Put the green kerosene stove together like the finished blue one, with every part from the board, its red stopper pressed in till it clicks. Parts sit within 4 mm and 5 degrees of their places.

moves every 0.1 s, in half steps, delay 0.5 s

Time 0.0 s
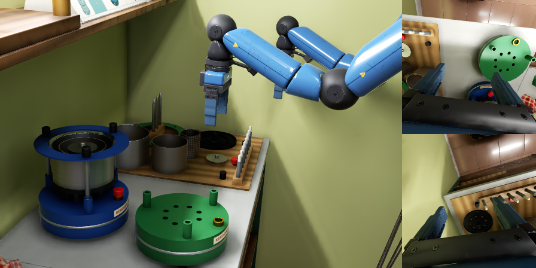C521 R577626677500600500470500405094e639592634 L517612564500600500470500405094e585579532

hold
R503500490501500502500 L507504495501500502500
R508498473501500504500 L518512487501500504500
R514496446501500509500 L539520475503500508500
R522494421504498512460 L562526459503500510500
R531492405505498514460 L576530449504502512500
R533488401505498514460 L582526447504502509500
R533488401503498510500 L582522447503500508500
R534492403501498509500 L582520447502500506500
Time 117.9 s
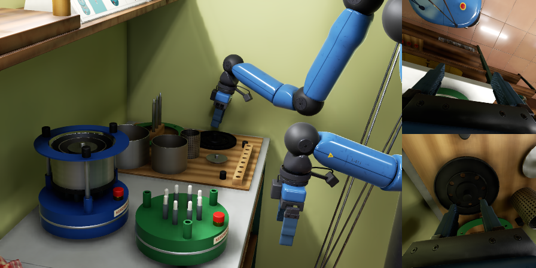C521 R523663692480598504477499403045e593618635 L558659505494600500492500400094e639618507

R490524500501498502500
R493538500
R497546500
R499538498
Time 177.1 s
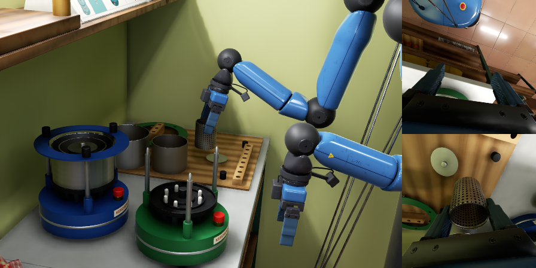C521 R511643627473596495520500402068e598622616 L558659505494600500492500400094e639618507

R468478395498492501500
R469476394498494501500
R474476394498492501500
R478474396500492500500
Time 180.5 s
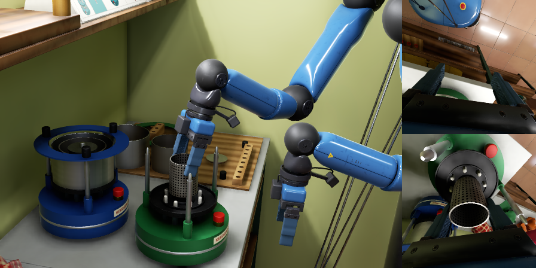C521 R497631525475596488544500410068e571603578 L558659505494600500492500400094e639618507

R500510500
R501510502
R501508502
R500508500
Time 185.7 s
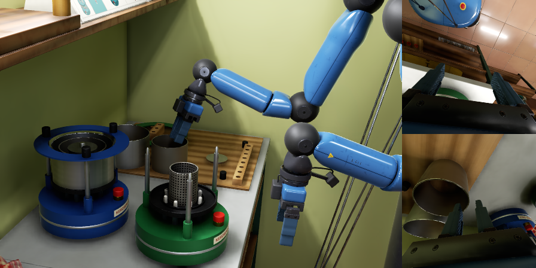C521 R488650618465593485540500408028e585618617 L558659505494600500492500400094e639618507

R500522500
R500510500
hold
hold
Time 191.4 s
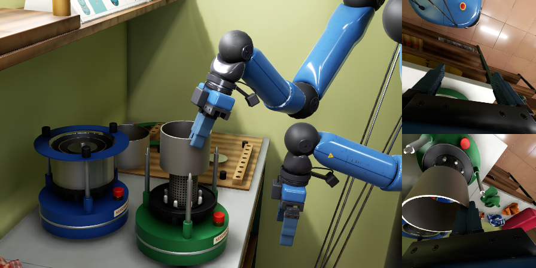C521 R503611512466593484543500410004e571598569 L558659505494600500492500400094e639618507

R500524500
R500510500
hold
R501500502
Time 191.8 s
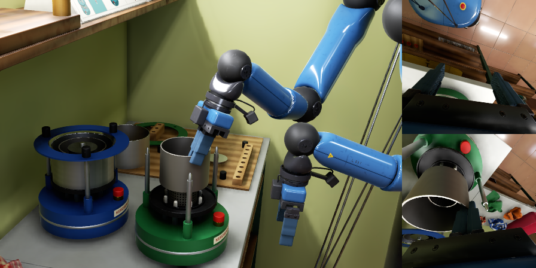C521 R503623512466593484543500410004e575602572 L558659505494600500492500400094e639618507

hold
hold
R500500500
R502504499
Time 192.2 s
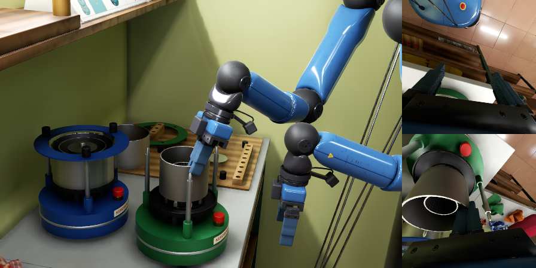C521 R503627512466593484543500410004e575603573 L558659505494600500492500400094e639618507

R502506499
R500508500
R500510500
R500510500
R500508500
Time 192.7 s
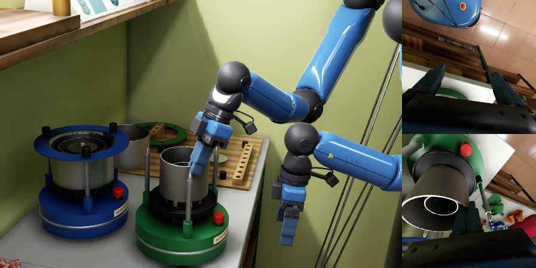C521 R503627512466593484543500410004e576604573 L558659505494600500492500400094e639618507

R501508502
R501508502
R500508500
R500508500
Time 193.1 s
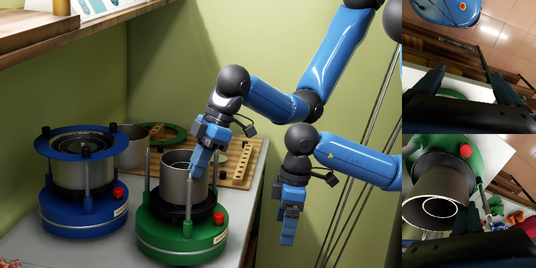C521 R503629512466593484543500410004e576604574 L558659505494600500492500400094e639618507

R500508500
R501506502
hold
hold
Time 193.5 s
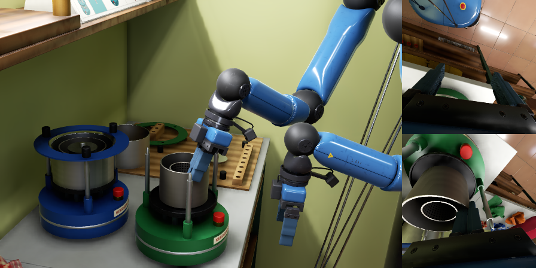C521 R503631512466593484543500410004e576604574 L558659505494600500492500400094e639618507

hold
R500502500499498498510
R500502500499498498508
R500502500500500500500
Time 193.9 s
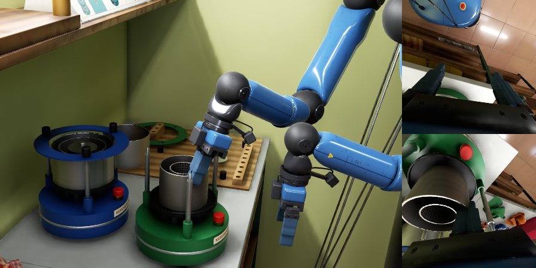C521 R503633512466593484543500410004e577605574 L558659505494600500492500400094e639618507

hold
hold
hold
R500498500
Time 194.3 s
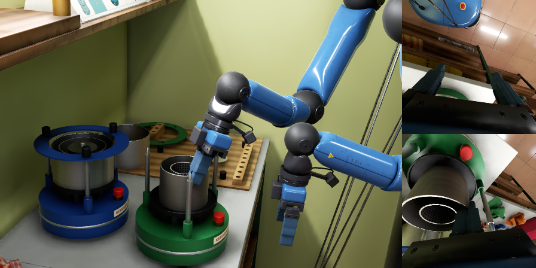C521 R503633512467593483544499410004e577605575 L558659505494600500492500400094e639618507

hold
hold
R500482500
R500466500
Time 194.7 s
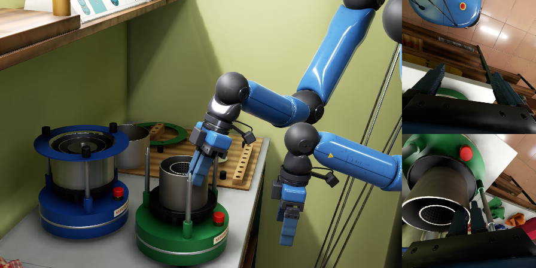C521 R503633512467593483544499410012e577605575 L558659505494600500492500400094e639618507

R500458500
R497458507
R484458536501502502500
R469458571500502503500
R460468592498502504500
R456480597
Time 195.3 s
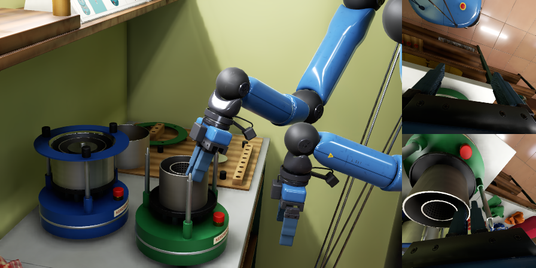C521 R503630512467593483544499410012e576604574 L558659505494600500492500400094e639618507

R457494599500502503500
R456502597500502503516
R456508594500502503500
R458514596498502504500
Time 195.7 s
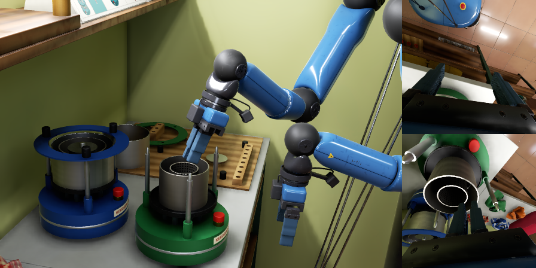C521 R500620519465592483543500410012e573604576 L558659505494600500492500400094e639618507

R458518596498502504500
R458520596500502503500
R458524596500502503500
R458526596501502504500
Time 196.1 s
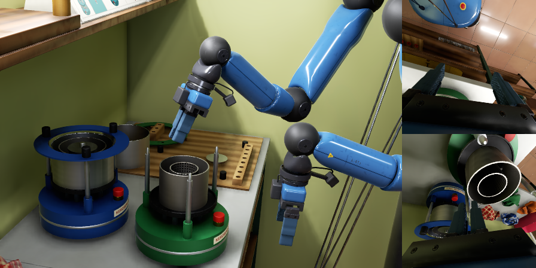C521 R489618544463591482542499409012e570607589 L558659505494600500492500400094e639618507

R459526595501502504500
R458526593500502503500
R458528593500502503500
R458528593500502503500
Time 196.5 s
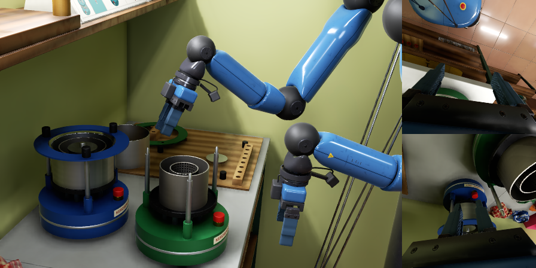C521 R481622562461590482541499409028e569608596 L558659505494600500492500400094e639618507

R458528593500502503500
R458530593500502503500
R460534592500502503500
R460536589500502503500
